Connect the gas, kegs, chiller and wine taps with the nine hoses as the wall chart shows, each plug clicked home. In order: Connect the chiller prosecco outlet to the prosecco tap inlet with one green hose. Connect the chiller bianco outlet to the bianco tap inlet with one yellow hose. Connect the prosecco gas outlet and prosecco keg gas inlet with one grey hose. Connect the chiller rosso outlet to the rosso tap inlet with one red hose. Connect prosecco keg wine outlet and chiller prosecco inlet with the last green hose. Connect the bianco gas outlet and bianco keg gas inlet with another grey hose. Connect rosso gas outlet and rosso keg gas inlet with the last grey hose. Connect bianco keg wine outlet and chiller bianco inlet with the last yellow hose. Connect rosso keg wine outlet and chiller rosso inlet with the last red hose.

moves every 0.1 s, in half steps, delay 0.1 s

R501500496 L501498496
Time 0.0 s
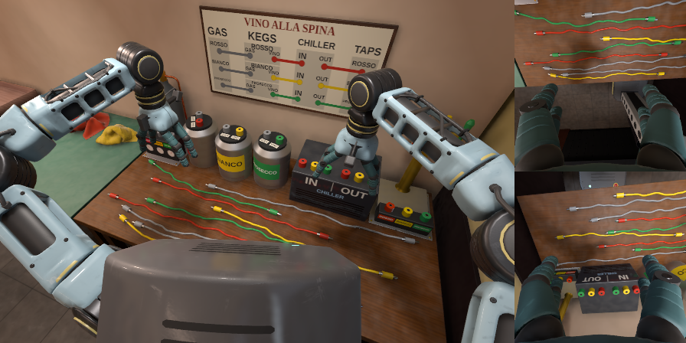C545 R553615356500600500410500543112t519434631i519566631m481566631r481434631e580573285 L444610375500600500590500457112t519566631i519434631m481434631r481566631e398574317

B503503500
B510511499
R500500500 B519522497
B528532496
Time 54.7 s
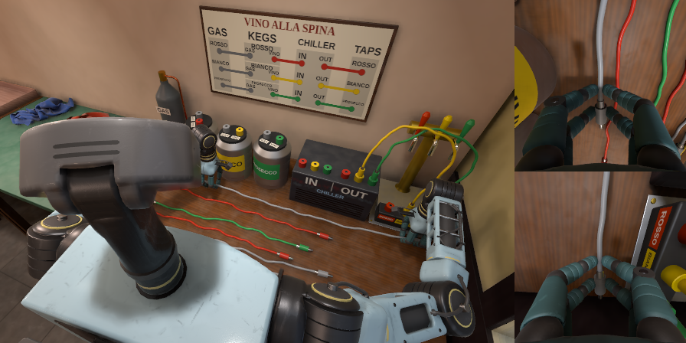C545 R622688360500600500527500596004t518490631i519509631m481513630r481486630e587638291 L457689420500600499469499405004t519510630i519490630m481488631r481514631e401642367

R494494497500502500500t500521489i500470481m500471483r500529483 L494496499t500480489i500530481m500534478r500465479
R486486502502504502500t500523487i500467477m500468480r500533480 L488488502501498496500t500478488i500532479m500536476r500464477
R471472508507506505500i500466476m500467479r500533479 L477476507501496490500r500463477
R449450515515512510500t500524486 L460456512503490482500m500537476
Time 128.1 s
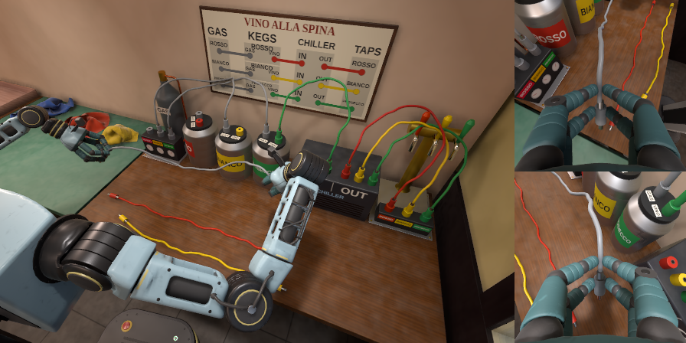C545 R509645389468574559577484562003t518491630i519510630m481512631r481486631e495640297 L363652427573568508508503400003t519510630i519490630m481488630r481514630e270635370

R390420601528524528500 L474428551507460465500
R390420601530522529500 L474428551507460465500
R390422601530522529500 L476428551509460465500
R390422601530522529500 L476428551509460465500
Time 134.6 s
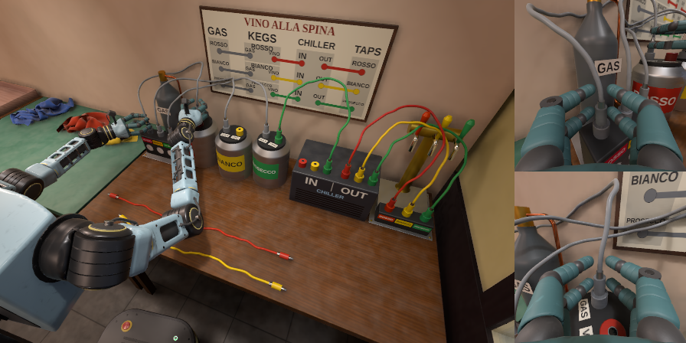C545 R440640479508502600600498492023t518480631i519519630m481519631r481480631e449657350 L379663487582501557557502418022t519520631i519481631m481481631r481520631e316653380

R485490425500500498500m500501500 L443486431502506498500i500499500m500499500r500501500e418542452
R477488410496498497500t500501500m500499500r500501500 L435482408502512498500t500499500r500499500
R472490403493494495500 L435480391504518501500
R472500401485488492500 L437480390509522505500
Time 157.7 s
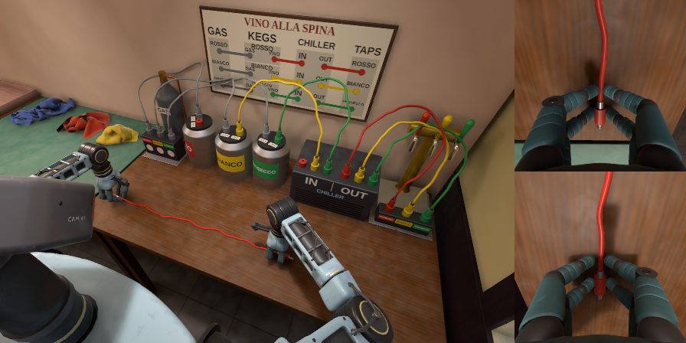C545 R517701354500600500534500594010t518486631i519513631m481515632r481485632e550646284 L364701413500600500464500407003t519511628i519491627m481487629r481513629e342634341

R502496498t500516491i500474485m500472485r500528485 L500494498
R502486498t500522488i500467478m500464477r500537477 L500486498
R500468498t500521489m500464477e507484507 L500468498
R500450498r500536477 L501450496
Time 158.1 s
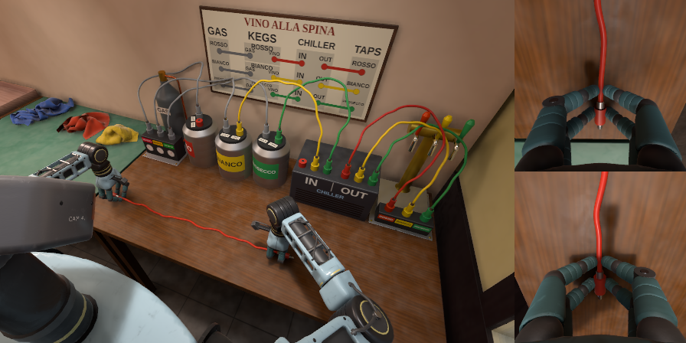C545 R518699354500600500534500594004t518489629i519509630m481513631r481487631e551646284 L363699413500600500464500407003t519511628i519491627m481487629r481513629e341633340

R501438496i500468479 L501436496
R501438496 L501434496
R500454498 L500452498
hold
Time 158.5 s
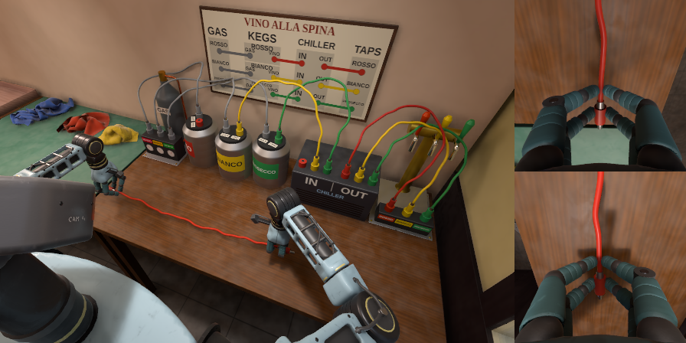C545 R517689354500600501534499594004t518489629i519509630m481513631r481486631e552642285 L363689413500600500464500407003t519511628i519491627m481487629r481513629e339630340

hold
hold
hold
hold
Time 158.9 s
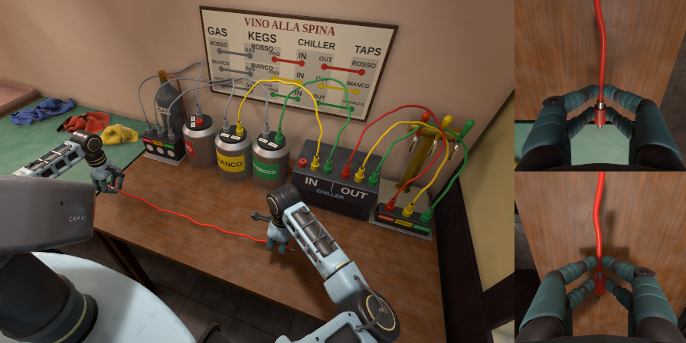C545 R517688354500600501534500594004t518489629i519509630m481513631r481486631e552642286 L363688413500600500464500407003t519511628i519491627m481487629r481513629e339629340

R504490499503504505500 L508486499499496496500
R506478503509508509500 L516472504498492488500
R511458510517516521500 L531448513498486475500
R514440516526522530500 L542426520495480463500
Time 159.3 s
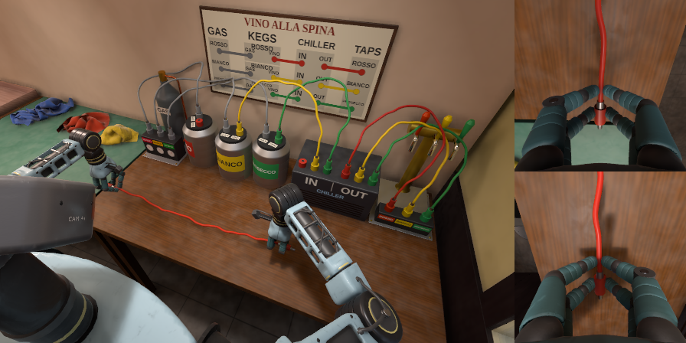C545 R518685355495600505538497592004t518489629i519509630m481513631r481486631e554641284 L366685414506600499468501405003t519511628i519491627m481487629r481513629e340629341

R517422523534530541500 L556404528495472451500
R519410525539536548500 L566388532494468443500e526490532
R520402527543540553500 L572380535493466438500
R518400529545542553500 L574376533493464436500
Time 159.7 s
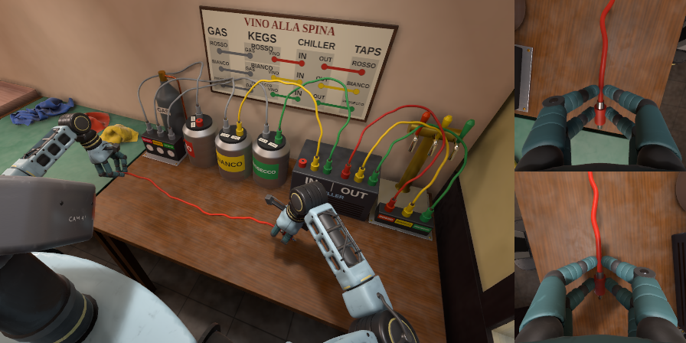C545 R520671360474592528557491582004t518489629i519509630m481513631r481486631e559640274 L376667420536593499486505401003t519511628i519491627m481487629r481513629e344628345

R513400532547544551500 L578380532495464435500
R509402536548546547500 L581384528497462435500
R502404541550548544500 L586390523501462436500
R498406542550550542500 L590394521503462436500
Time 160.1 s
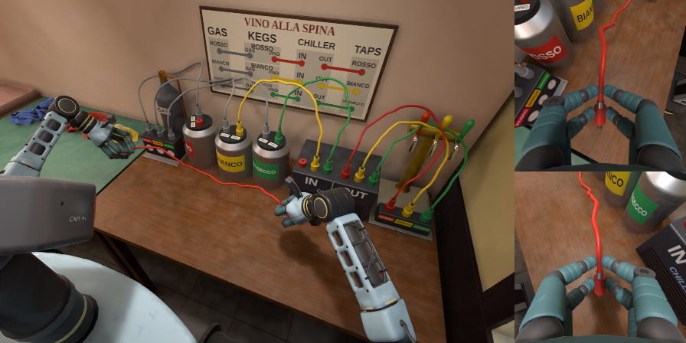C545 R522654367462571560579490561004t518489629i519509630m481513631r481486631e561640264 L391648426567574509509504400003t519511628i519491627m481487629r481513629e346628347

R494408544551550540500 L594396518503460436500
R493410546549552539500 L596398520505460436500
R499420548549554536500 L597404524507460436500e500532486
R509430550548556529500 L598416535509462439500
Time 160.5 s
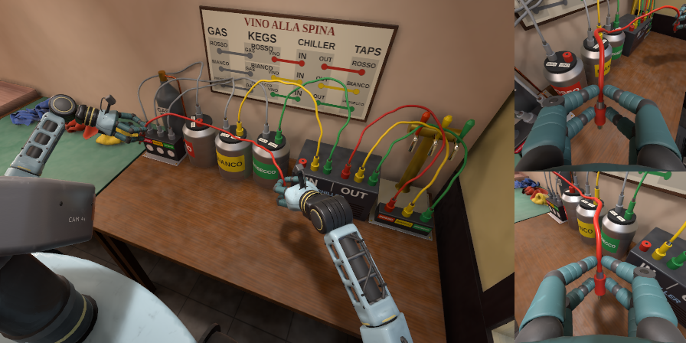C545 R521639376472543586594496533004t518489629i519509630m481513631r481486631e559644261 L407630430584546528532499405003t519511628i519491627m481487629r481513629e345633345

R524450556546558519500 L598434549510464445500
R539468566539560510500 L593452566513466453500
R551490582530560504500 L587474583511470465500
R555504595520556501500e412556590 L577490594509474477500
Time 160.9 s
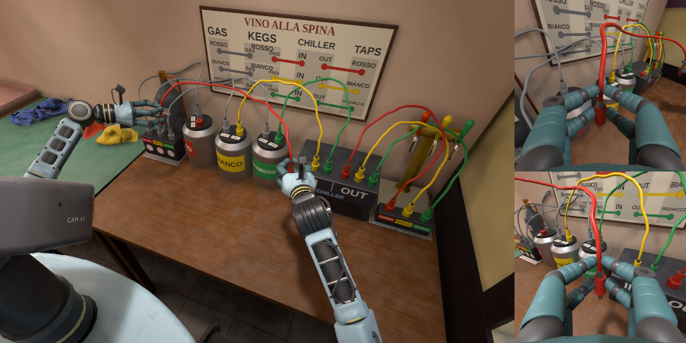C545 R528632387500521598600501500004t518489629i519509630m481513631r481486631e548657269 L423620441586520546548492413003t519511628i519491627m481487629r481513629e353639348

R549514604512550498500e415534599 L566504601508480487500
R543518609508542497500e420514602 L558514599509484493500
R533522604511534496500e426504590 L556526587511488496500
R529524593513524494500 L554532573513490496500
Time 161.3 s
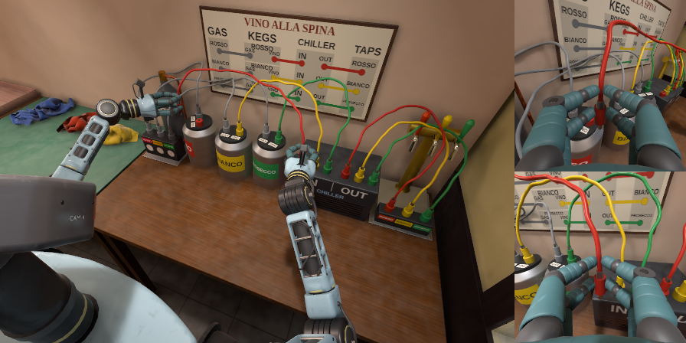C545 R537635405525514596597501475004t518489629i519509630m481513631r481486631e536661285 L433622458583512555556492417003t519511628i519491627m481487629r481513629e369638357

R522524574515514492500 L551538554517492496500
R516524557517508492500 L547538539517494496500
R511520538515502494500 L537534524515496496500
R504514525511500496500 L527524512510498497500
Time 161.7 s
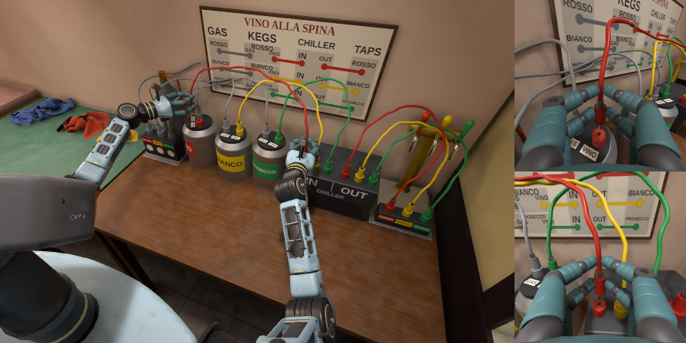C545 R540638417531505595595500469004t518489629i519509630m481513631r481486631e528661292 L440627467582504558558498418003t519511628i519492627m481487629r481513629e381637360

R502508512 L516514504
R499502504 L506504499504500501500
hold
hold
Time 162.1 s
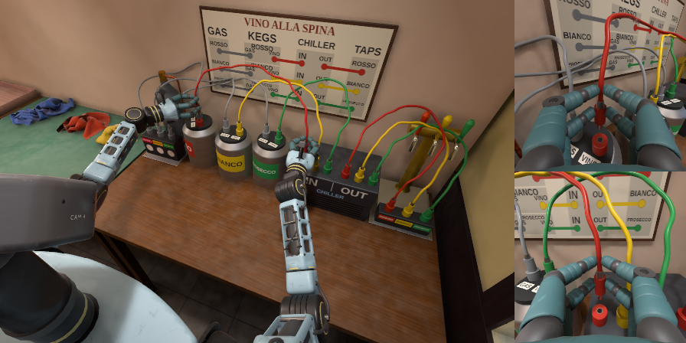C545 R541639418531502595595500469004t518489629i519509630m481513631r481486631e527661293 L442629468582502558558500418003t519511628i519492627m481487629r481513629e384637360

hold
hold
hold
hold
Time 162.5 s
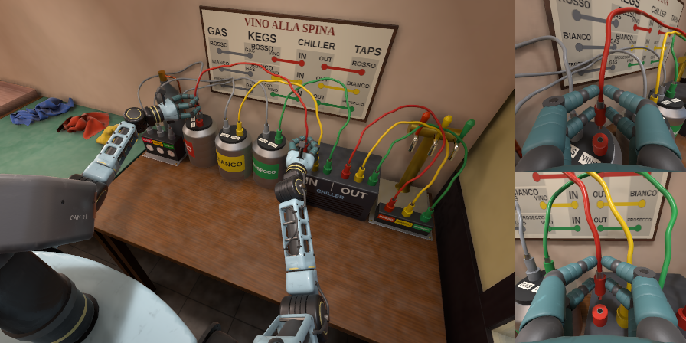C545 R541639419531502595595500469004t518489629i519509630m481513631r481486631e526661293 L442629468582502558558500418003t519511628i519492627m481487629r481513629e384637360

L499498494
hold
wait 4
R501504496 L499502494
R499510494 L499508494
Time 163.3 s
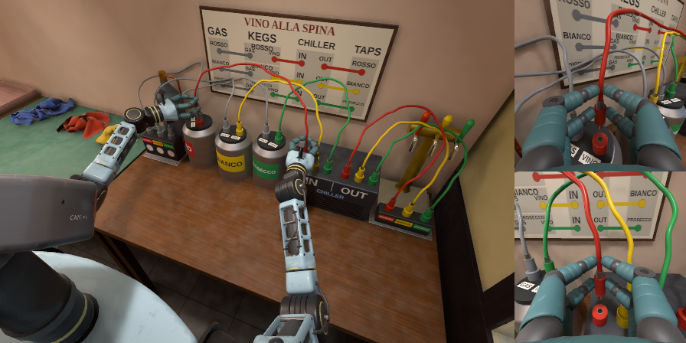C545 R541640418531502595595500469004t518489629i519509630m481513631r481486631e526661293 L442630468582502558558500418003t519511628i519492627m481487629r481513629e384637360

R497518492 L497514492
R497524492 L497520492
R499528494 L497522492
R499528496 L499524494
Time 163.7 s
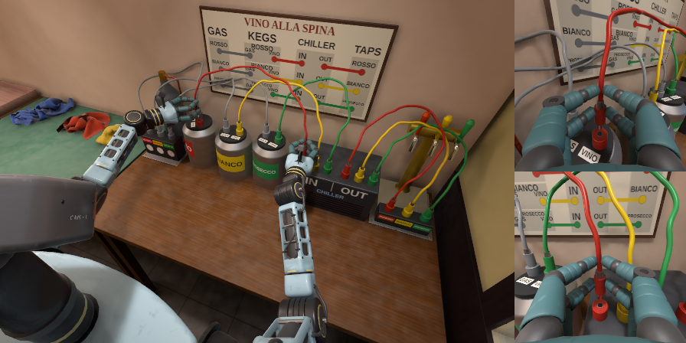C545 R540643418531502595595500469004t518489629i519509630m481513631r481486631e525663291 L441633467582502558558500418003t519511628i519492627m481487629r481513629e383639359

R499528496 L501524496
R500526498e492506499 L501526496i500526484
R502524500e494504501 L502526498
R502526500e492502503 L502526500
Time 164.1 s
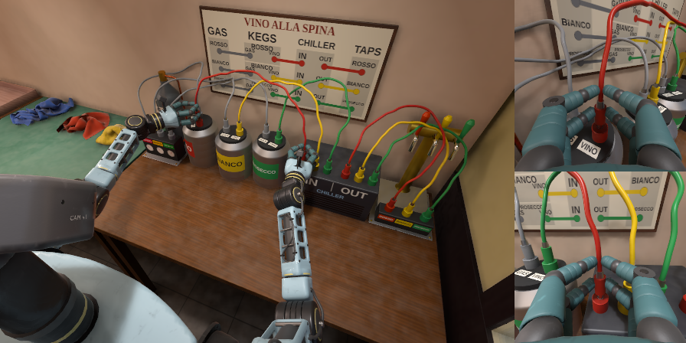C545 R540647418531502595595500469004t518489629i519509630m481513631r481487631e524664290 L441637467582502558558500418003t519511628i519492627m481487629r481513629e384640359

R503532505e488502502 L502530502
R503538507e488504502 L503534507m500532481
R503534507 L503532507
R503536508 L505534507
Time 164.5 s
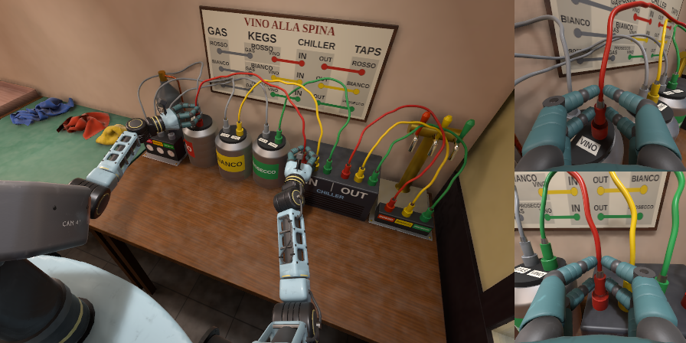C545 R540649417531500595595500469004t518489629i519509630m481513631r481487631e522664291 L441638467582500558558501418003t519511628i519492627m481487629r481513629e387638360

L505534509
R505532509 L503532508
R503516505 L501518506
R502506500 L500504500
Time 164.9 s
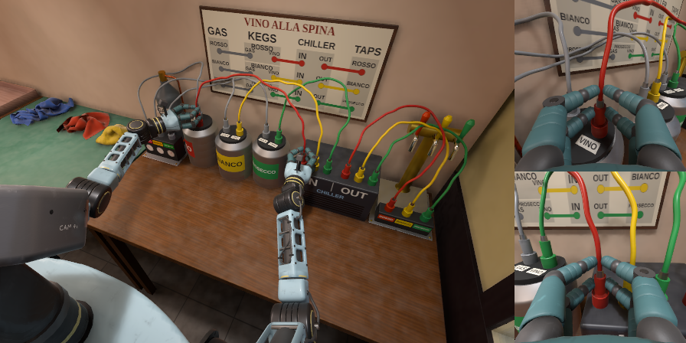C545 R540650418531500595595500469004t518489629i519509630m481513631r481487631e521664291 L441639467582500558558500418003t519511628i519492627m481487629r481513629e388638360

R502504500 L500504500
L500504498t500482491
L500504498
hold
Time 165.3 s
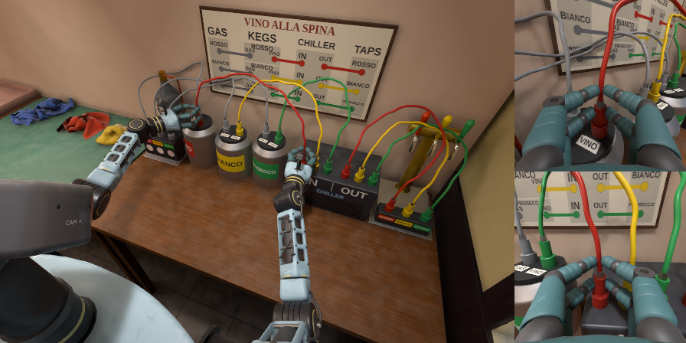C545 R540650418531502595595500469004t518489629i519509630m481513631r481487631e523665291 L441639467582502558558500418003t519511628i519492627m481487629r481513630e386640359

Lr500467480
hold
R500504500t500519491i500472482m500468480r500533480 L500502498t500484492i500524486m500529483r500470483
R500500500t500508496i500486492m500482491r500519491 L500498498t500494497i500511495m500516493r500484492
R500498498t500495501i500505500m500501499r500500499 L500496498t500505502i500494502m500499500r500501500
Rt500490502i500512501m500508500r500493500 Lt500510503i500488504m500493502r500507502
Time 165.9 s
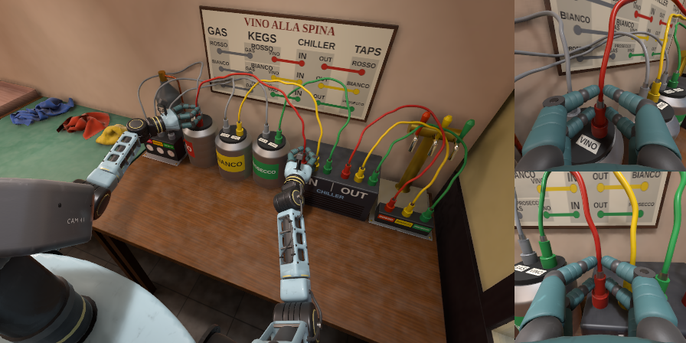C545 R540650418531502595595500469004t518489629i519509630m481513631r481486631e523665290 L441639467582502558558500418003t519511628i519492628m481486630r481514630e385640359

R501498494t500489502i500513502m500508500r500492500 L497496495t500511503i500486504m500492502r500508502
R498496486t500493501m500508500r500492500 L490496488t500507501m500492501r500507501
R490494468i500504500m500503500r500497500 L475492478t500502500i500496500m500497500r500504500
R483490449i500501500 L461490464i500499500r500501500
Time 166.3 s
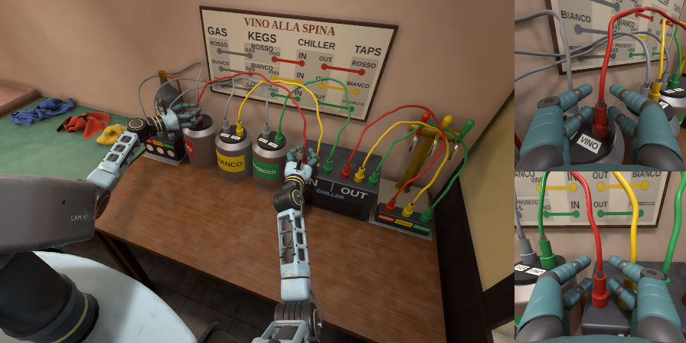C545 R540650417531502595595500469026t518479631i519521631m481521631r481479631e523666289 L440639467581502558558500419026t519521631i519479631m481479631r481521631e383642358

R476488430t500501500m500499500r500501500e510524447 L449488448m500501500r500499500e431538464
R472486415e512526435 L441486433
R470484405e510528429 L439484422
R466482400e505526426 L442482415
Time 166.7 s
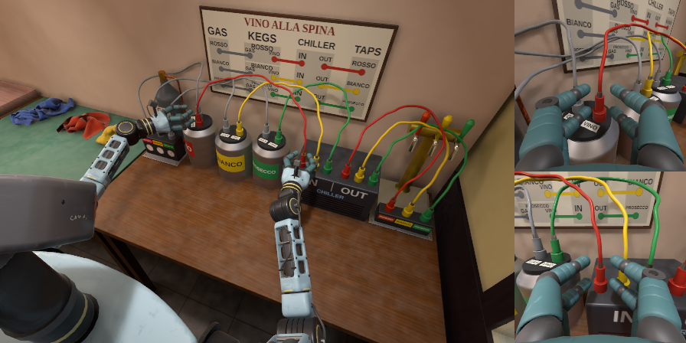C545 R536648405531502595595500469026t518480631i519521631m481521631r481479631e525670278 L432637459581502558558500419026t519521631i519479631m481479631r481521631e369649351

R466482404e502522430 L448482414
R470484413e499516435 L455482419
R476488430e499512449 L463484434
R483490449e497508463 L473488452
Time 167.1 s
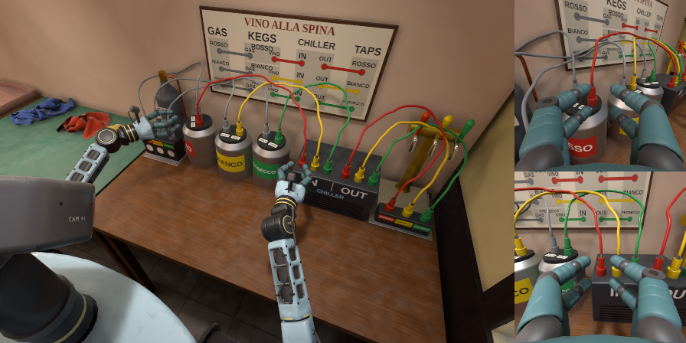C545 R530645390531502595595500469026t518480631i519521631m481521631r481479631e525673267 L423635445581502558558500419026t519521631i519479631m481479631r481521631e356652340

R490494468e499506478 L482492469
R496496483e499502490
hold
hold
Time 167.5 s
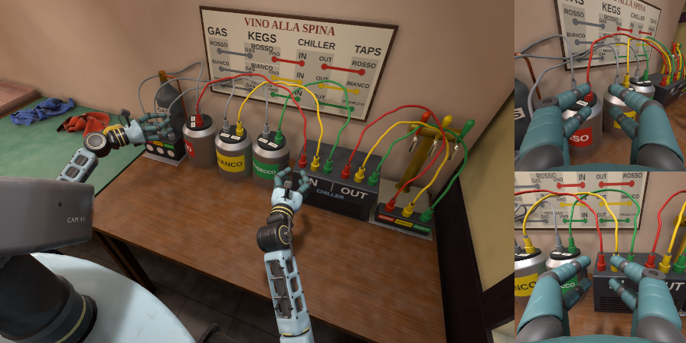C545 R528644385531502595595500469026t518480631i519521631m481521631r481479631e525674264 L420634440581502558558500419026t519521631i519479631m481479631r481521631e352652337

hold
hold
hold
hold
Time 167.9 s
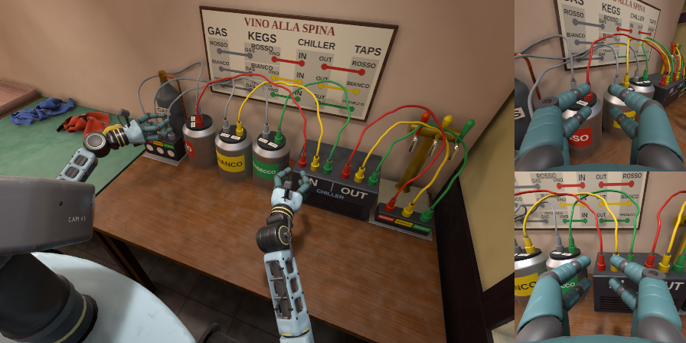C545 R528644385531502595595500469026t518480631i519521631m481521631r481479631e525674264 L420634440581502558558500418026t519521631i519479631m481479631r481521631e352652337

hold
hold
hold
hold
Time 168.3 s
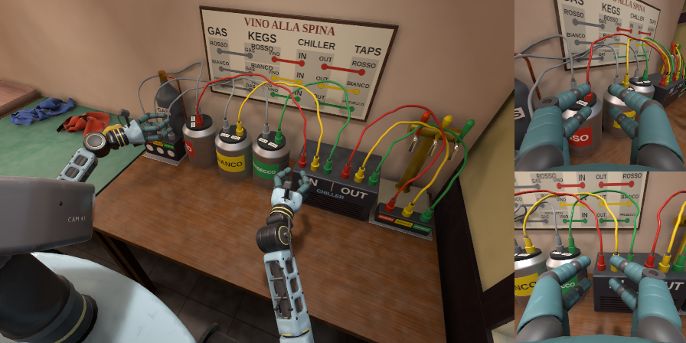C545 R528644385531502595595500469026t518480631i519521631m481521631r481479631e525674264 L420634440582502558558500418026t519521631i519479631m481479631r481521631e352652337

done
